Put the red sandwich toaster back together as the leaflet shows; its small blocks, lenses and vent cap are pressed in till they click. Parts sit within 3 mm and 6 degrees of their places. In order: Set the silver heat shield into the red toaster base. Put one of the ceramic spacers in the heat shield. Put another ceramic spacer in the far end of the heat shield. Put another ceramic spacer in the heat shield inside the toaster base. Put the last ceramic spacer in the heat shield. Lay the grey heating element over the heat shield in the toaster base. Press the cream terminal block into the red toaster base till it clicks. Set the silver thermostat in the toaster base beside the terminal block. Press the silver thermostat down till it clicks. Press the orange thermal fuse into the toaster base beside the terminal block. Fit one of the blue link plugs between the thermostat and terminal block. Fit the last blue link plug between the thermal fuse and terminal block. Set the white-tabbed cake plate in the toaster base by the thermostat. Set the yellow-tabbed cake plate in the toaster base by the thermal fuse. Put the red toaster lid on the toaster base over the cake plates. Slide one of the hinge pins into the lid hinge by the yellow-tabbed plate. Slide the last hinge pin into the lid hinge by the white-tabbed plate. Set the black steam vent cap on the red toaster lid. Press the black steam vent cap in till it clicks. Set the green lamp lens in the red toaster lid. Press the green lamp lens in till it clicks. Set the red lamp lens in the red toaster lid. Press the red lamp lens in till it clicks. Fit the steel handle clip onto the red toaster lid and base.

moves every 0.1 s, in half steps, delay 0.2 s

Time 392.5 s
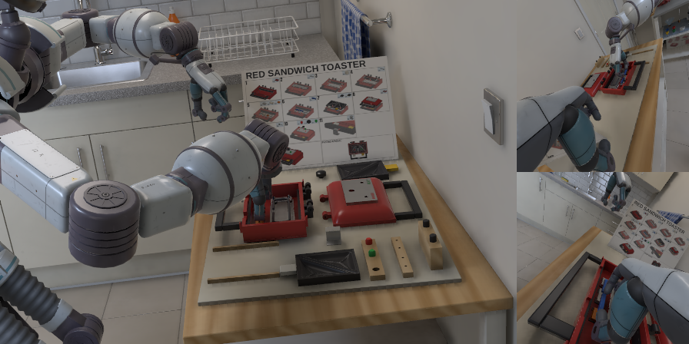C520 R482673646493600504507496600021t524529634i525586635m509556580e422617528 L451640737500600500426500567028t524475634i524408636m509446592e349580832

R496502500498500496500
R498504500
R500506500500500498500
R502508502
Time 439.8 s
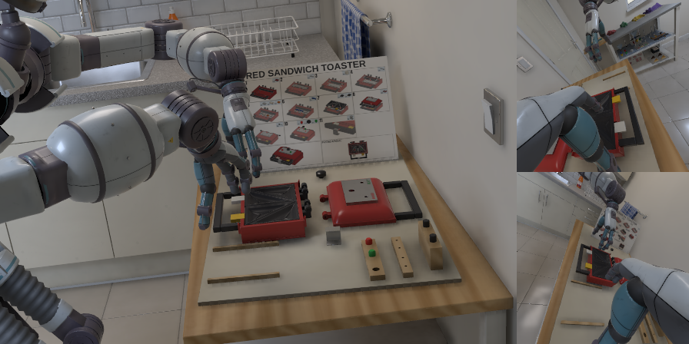C520 R468640585501600501535498594119t522473643i530640646m506642646e370590491 L470651680497600499464500593115t522510653i530375655m506374655e416591804

R543512539500464498500t500501501i500501500m500501500 L466480600502474500500e397478559
R543512537500464498500m500501500 L468478600502474500500
R543512537500464500500 L468478602502476500500
R543512537500464500500 L466480602502476500500
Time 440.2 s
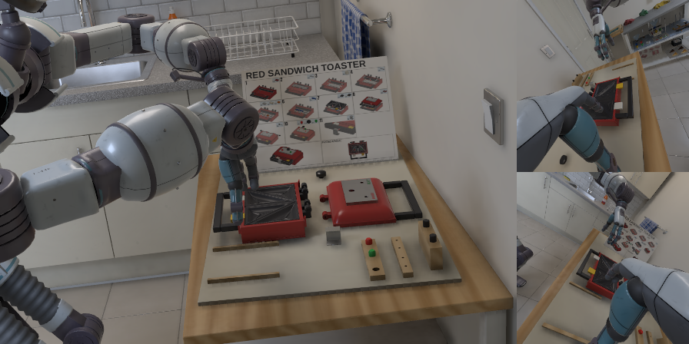C520 R477642593502600502509498600119t522480647i530640647m506642647e388596498 L463646702498600499446499584115t522510653i530375655m506374655e394587819

R543512539500464498500 L469480598500476498500
R543514539500464498500e574514554 L471482588500478498500
R541512539500464498500 L477486568502482500500
R543512537498464498500 L486490547502488500500
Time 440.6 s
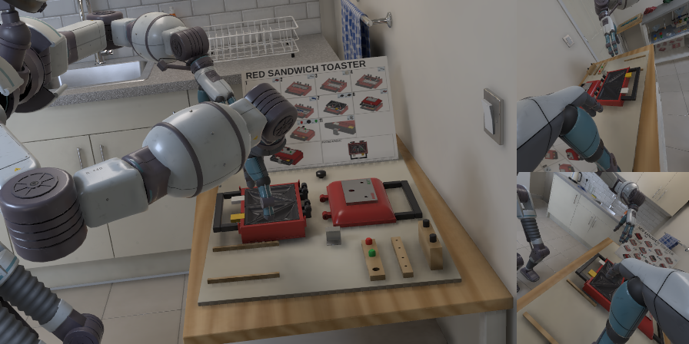C520 R487645602502600504481497598119t522473644i530643646m506643647e405602508 L456641723500600499432500573115t522510653i530375655m506374655e368583829

R545514537498464500500 L494496524502494500500
R545514537500464500500
R545512539500464498500
R543512539498464498500
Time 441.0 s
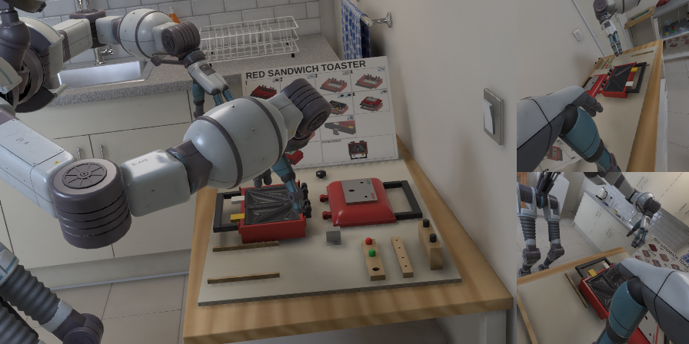C520 R496648610501600504455497589119t522473644i530643646m506643647e421605522 L453640732500600500426500568115t522510653i530375655m506374655e355581831

R541512539498464498500e561494575
R543512539498464498500e558490577
R545512539498464498500e554490580
R543514539498464498500
